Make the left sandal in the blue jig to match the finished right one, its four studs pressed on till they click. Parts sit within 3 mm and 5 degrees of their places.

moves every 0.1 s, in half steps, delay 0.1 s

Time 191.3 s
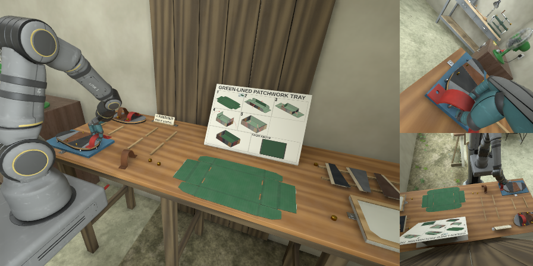C526 R390602441500600499410501544000t513531603i514547604m505537553e407505374

R397500562502492501500
R419500549502494501500
R442498534
R467498519
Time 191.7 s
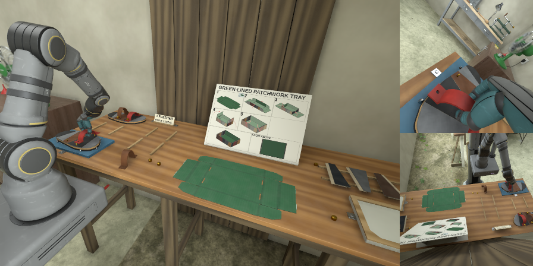C526 R376602450500600500409500541000t513531603i514546604m505537553e406507380

hold
hold
hold
Rt502507498i501494498m500501499
R502500501
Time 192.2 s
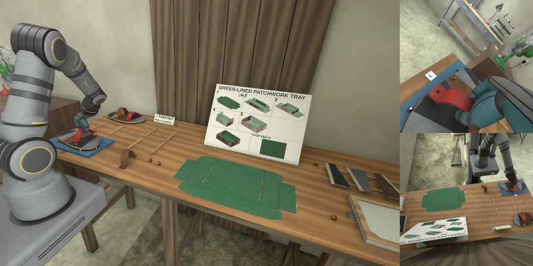C526 R374602451500600500409500541000t513531603i514546604m505537553e406508381

hold
hold
R502502501
R500506500503500499500
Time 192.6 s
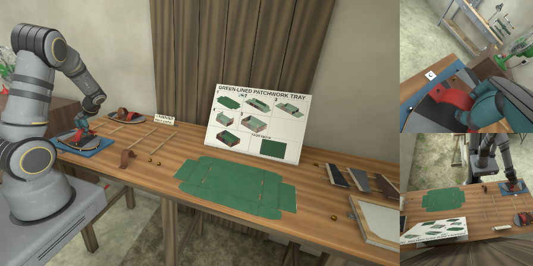C526 R374602451500600500409500541000t514531603i514546604m505538552e406508381

R500510500
R500512500503502499500
R502514501
R502516501
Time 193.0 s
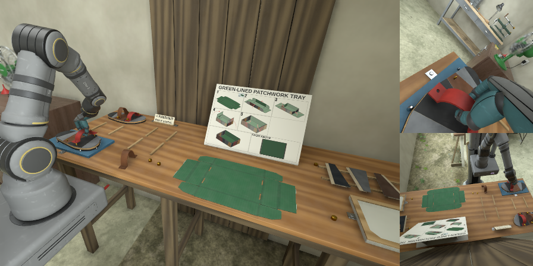C526 R374604451501600501409500541000t514531603i514546604m505538552e406508382

R502516501
R502516501
R500514500
R500512500
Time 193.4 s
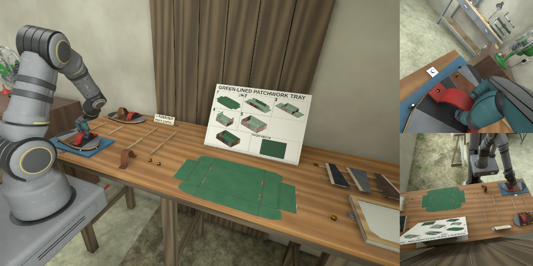C526 R374607451501600501409500541000t514531603i514546604m505538552e407509383

R500508500
hold
hold
hold
Rt501504499i500497499
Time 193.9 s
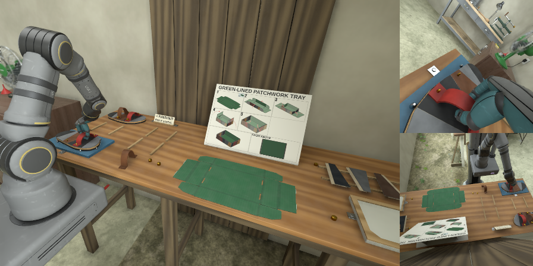C526 R374608451501600501409500541000t514530603i514547604m505538552e407509384

Rt500501500i500499500
Rt500499500i500501500
Rt500498500i500501500
Rt500498500i500502500
Rt500498500i500503500
Rt500490501i500510501m500500502
Rt499485501i499516501m500498504
Ri499514501m500499507
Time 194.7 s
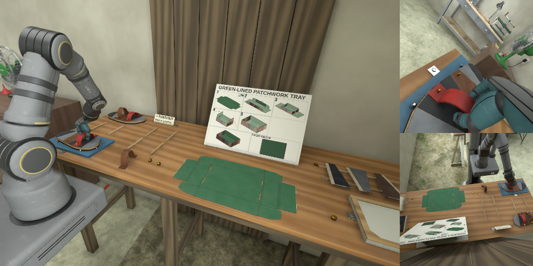C526 R374608451501600501409500541013t514521604i514557605m505538554e407509384

Ri499509500m500500505
Ri499504500m500500505
R503500499t500498500m500500504
Rm500500502
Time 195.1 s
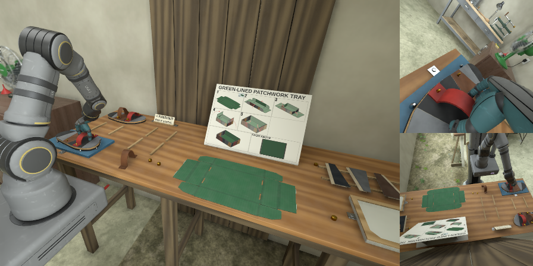C526 R374608451501600501409500541025t513513604i513566605m505537560e407509384

Rm500500503
R502496501t500499500
R500488500
R502470501m500500502
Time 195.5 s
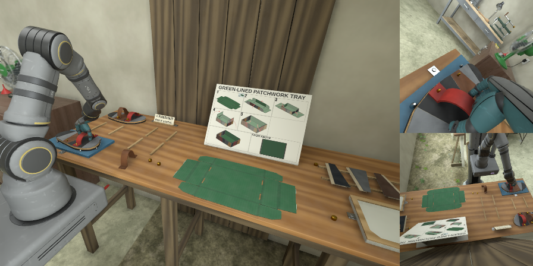C526 R374607451501600501409500541026t513512604i513566605m505537563e407509384

R503446499m499500500
R510430495m500500499
R521430489500498500500
R543444478500496500500
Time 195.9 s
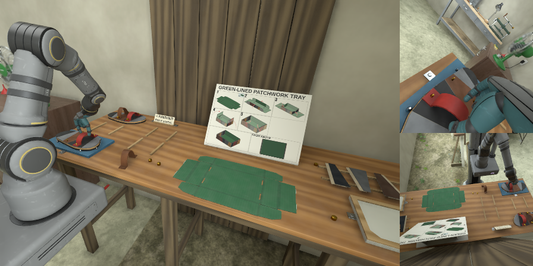C526 R374600451501600501409500541027t513512604i513566605m505537563e405507380

R567466465500492500500
R593482452500490500500
R617492440497486501500
R633496431497484501500
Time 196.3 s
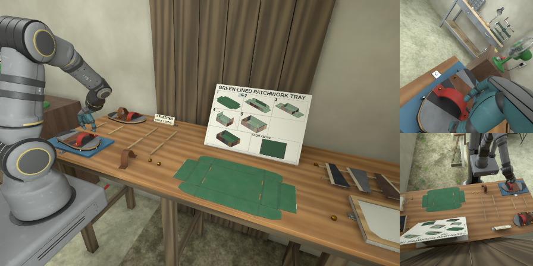C526 R387594444501600502407500537027t513512604i513566605m505537562e405504372

R642500424497484501500
R645500423498484499500
R645500423498484499500
R639504427498484499500
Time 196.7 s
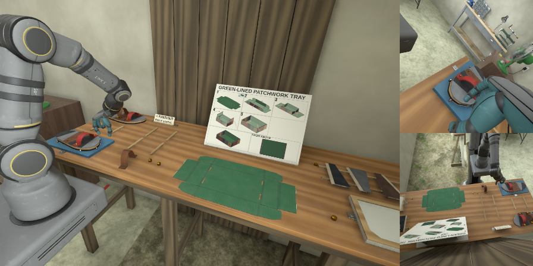C526 R406594434500600501405500530027t513512604i513566605m505537562e407504369

R626510434497484501500
R604518446497488501500
R578528457498490499500
R552530471498494499500
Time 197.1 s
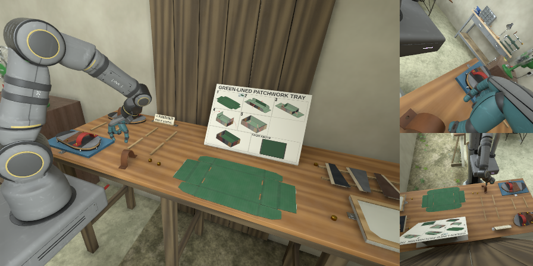C526 R426596424499600501402499522027t513512604i513566605m505537562e414505370

R530528484
R514520492
hold
R502504501
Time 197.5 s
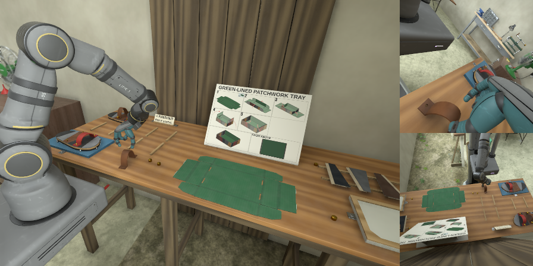C526 R430600422500600500402500520027t513512604i513566605m505537562e416506371

hold
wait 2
R499512502
R499524502
R500534500
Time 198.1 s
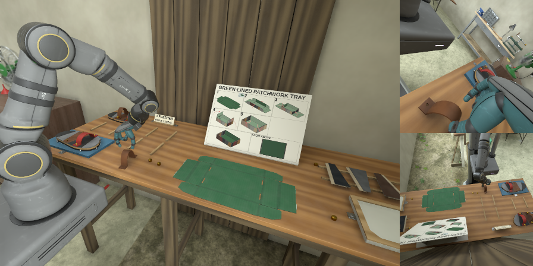C526 R430600422500600500402500520027t513512604i513566605m505537562e417507371

R500538500
R500538500
R500536500
R500526500
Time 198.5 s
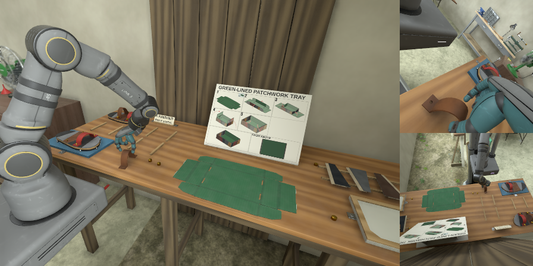C526 R430606422500600500402500520027t513512604i513566605m505537562e419508373

R500516500
hold
hold
hold
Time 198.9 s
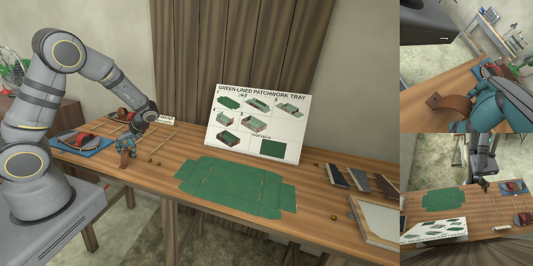C526 R430609422500600500402500520027t513512604i513566605m505537562e421509374

hold
Rt500506500i500495500
R502500501t500511500i500489500
Rt500512500i500488500
Rt500511500i501488500
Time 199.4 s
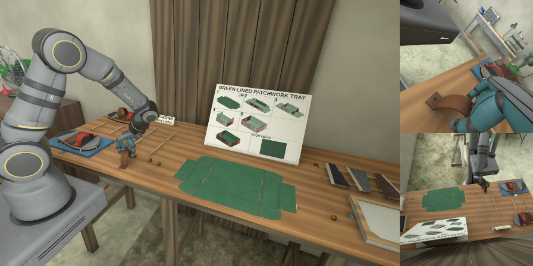C526 R430609422500600500402500520017t513519604i513559605m505537562e421509374

Rt500510500i500495500
Rt500503500i500495500
Rt500503500i500497500
Rt500501499i500497499
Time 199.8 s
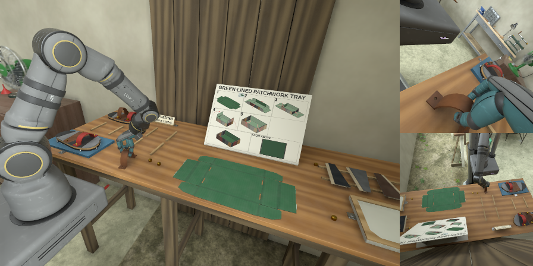C526 R430609422500600500402500520004t513527605i513551606m505537562e421509374

Rt501506498i501494498m500500498
Rt501510497i502491497m500500497
Rt501510497
Rm500500497
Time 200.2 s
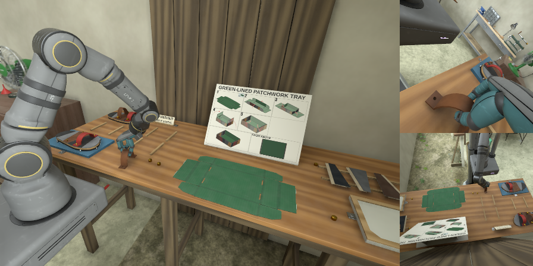C526 R430609422500600500402500520000t513530604i514548604m505537560e421509375

R502494501m500500497
R500484500
R499464502m500500497
R495438502
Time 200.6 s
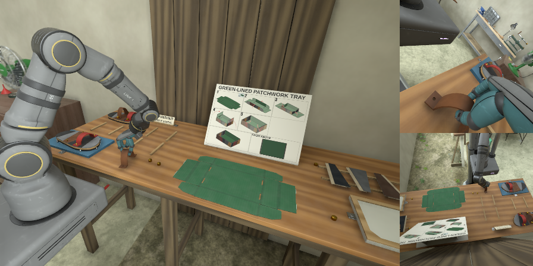C526 R430607422500600500402500520000t513531603i514548604m505537557e420509374

R481422510
R462414520500502500500m500500498
R436424533500504500500
R411444548500508500500
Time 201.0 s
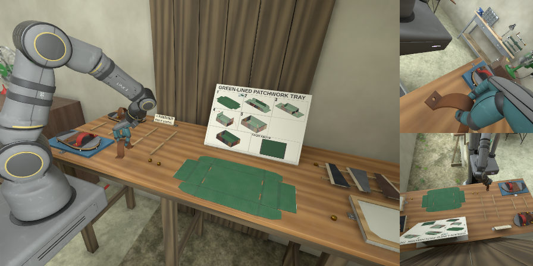C526 R425595424500600500402500521000t513531603i514548604m506537554e413505369

R388466558500510500500m500501498
R370484566500512500500
R360494571499512502500
R356498576499512502500
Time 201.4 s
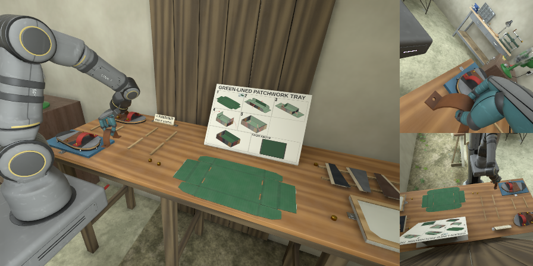C526 R407591434501600500404501527000t513531603i514548604m506538553e407503368

R354500575501512503500
R353500577502512501500
R353500577502514501500
R354500575502514501500
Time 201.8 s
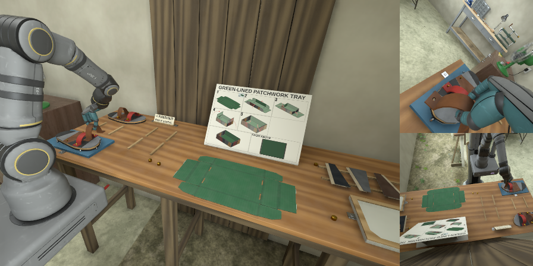C526 R387591444501600499405501532000t513531603i514548604m506538552e405504371

R364502570501512503500
R378508563501510503500
R404516551502508501500t502506498
R427528539502506501500
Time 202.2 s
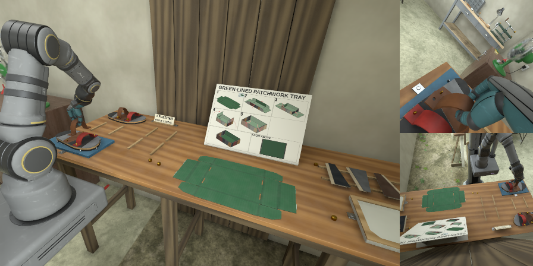C526 R364592455500600499408501538000t513531603i514548604m506538552e402507381

R454530525502504501500
R475528514
R489518506
hold
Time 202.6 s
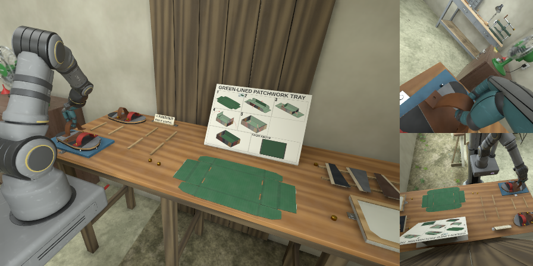C526 R358597458500600500408500540000t514531603i514548604m506538552e402510386

hold
hold
hold
R502502501502500501500
R504508501505500504500
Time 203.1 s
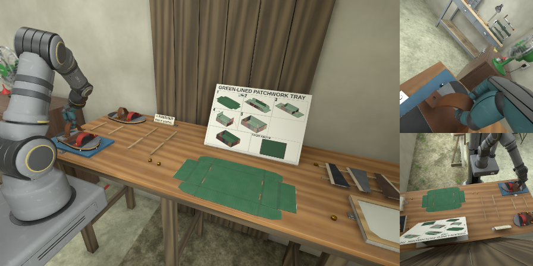C526 R358597458500600500408500540000t514531603i514548604m506538552e402510386

R504512501507500505500
R504514501508500507500
R502514501
R502514501
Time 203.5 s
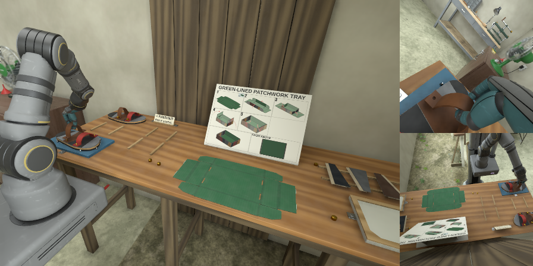C526 R358599459497600504408496540000t514531603i514548604m506538552e404510387

R503514499
R503514499500500500500i500493498
R502514501
R502514501
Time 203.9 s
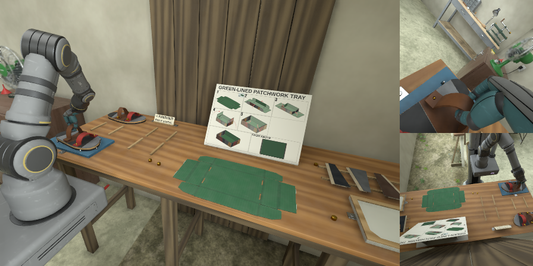C526 R358602459497600504408495540000t514531603i513548604m506538552e404511388

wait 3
Rt500505499i501495498
Rt500502500i500498500
Rt500499500i500501500
Rt500499500i500502500
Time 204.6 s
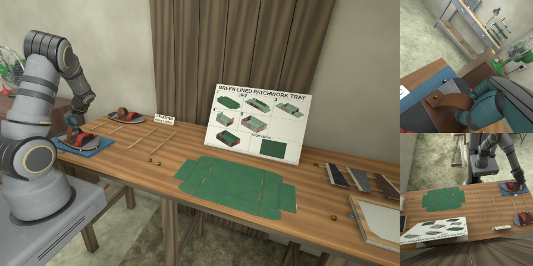C526 R358603459497600504408495540001t514529603i514549604m506538552e405512389

Rt500498500i500502500
Rt500498500i500502500
Rt500494500i499506500m500500501
Rt499488501i499513501m500499504
Rt499487501i499514501m500499503
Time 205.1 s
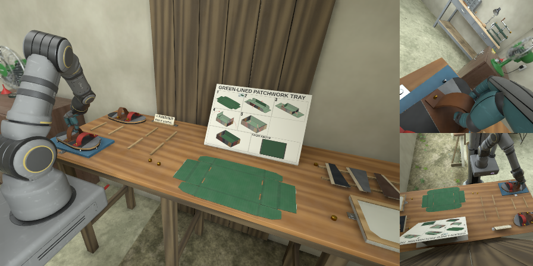C526 R358603459497600504408495540010t514524604i513555605m506538554e405512389

Rt499490501m500499506
Ri500505500m500500505
Rt500497500m500500505
Rm500500504
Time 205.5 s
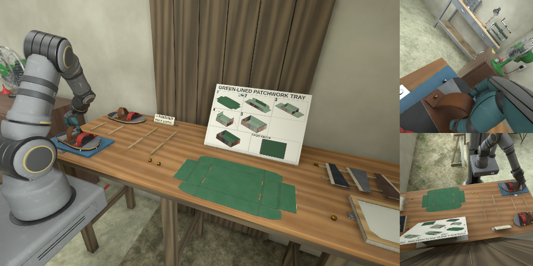C526 R358603459497600504408495540024t513514604i513565605m506537560e405512389

hold
hold
R502488501
R503476499
R503452499
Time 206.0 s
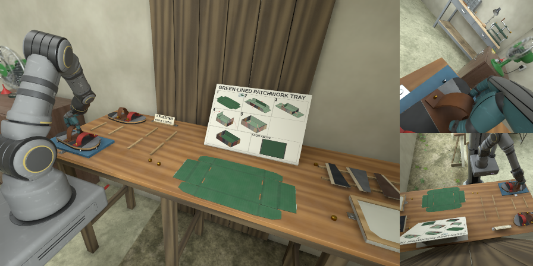C526 R358602459497600504408495540025t513514604i513565605m506537562e404511388

R506432496
R521428491
R541436483
R573458472498502499500
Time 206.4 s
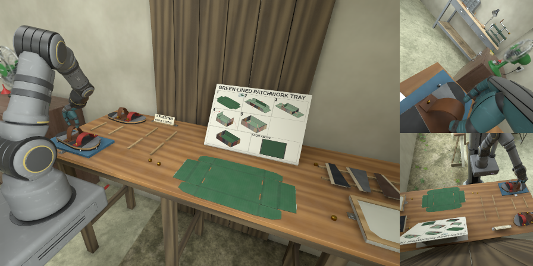C526 R359593458497600504408495540025t513514604i513565605m506537562e403508382

R600476463
R627490452498504499500
R646496442498504499500
R659498436
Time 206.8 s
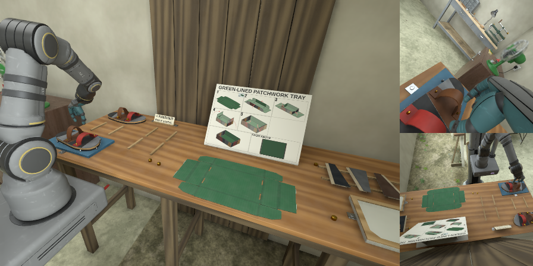C526 R374589453497600504409496541025t513514604i513565605m506537562e404504374

R662500433496504499500
R665500432
R665500432497504497500
R667500433
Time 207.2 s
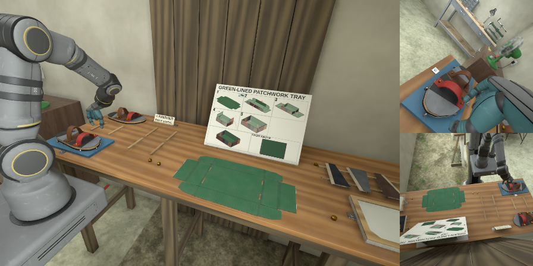C526 R399589443498600503410497543025t513514604i513565605m506537562e406503368

R667500433497504497500
R667500433
R667502433496504499500
R666508435496504499500
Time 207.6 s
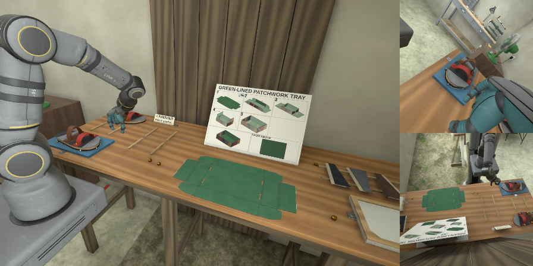C526 R421589434499600502410498544025t513514604i513565605m506537562e410504367

R663516436496504499500
R651540440
R635564444496502499500
R606588457
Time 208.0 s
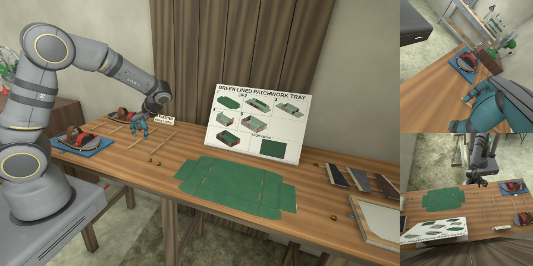C526 R449592423499600501411499546025t513514604i513565605m506537562e424509370

R579598468499502497500
R548588482
R525568490
R508540495
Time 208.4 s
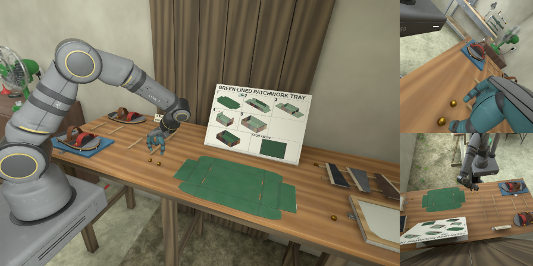C526 R462606418499600500412499547025t513514604i513565605m506537562e433516373

R503520499
hold
hold
hold
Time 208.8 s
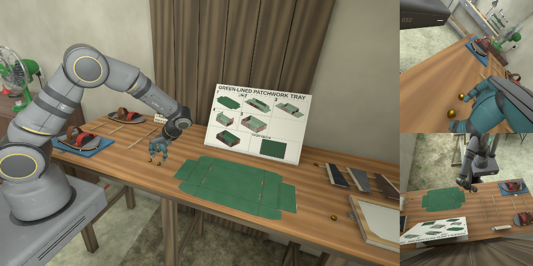C526 R462610418500600500412500547025t513514604i513565605m506537562e434517373

R499508502t500502500i500498500
R497516501498500499500t500505500i500495500
R497524501i500495500
R500526500t500505500i500495500
R500526500t500504499i500495499
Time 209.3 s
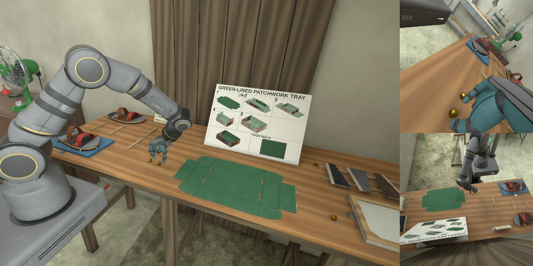C526 R462612418500600500412500547020t513517604i513561605m506537562e435517374

R500526500t501515497i502485496m500500498
R500518500t500501500i500498500m499500500
Rt500509498i501491498m500500499
R500504500t499493502i499508502m500500501
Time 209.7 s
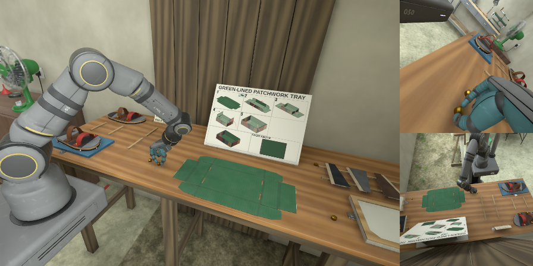C526 R462616418500600500412501547007t513525603i513553604m505536561e437519375

Ri499506501
Ri499508502
Rt500497500
Rt500505500i500499500
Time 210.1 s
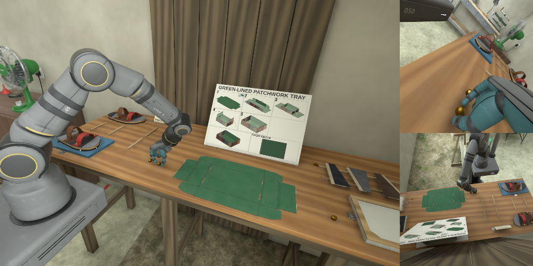C526 R462616418500600500412501547014t512520605i513558605m505537562e437519375

Rt500508500i500495500
R501500503t500506500i500494500
Rt500506500
Rt500502500i500495500
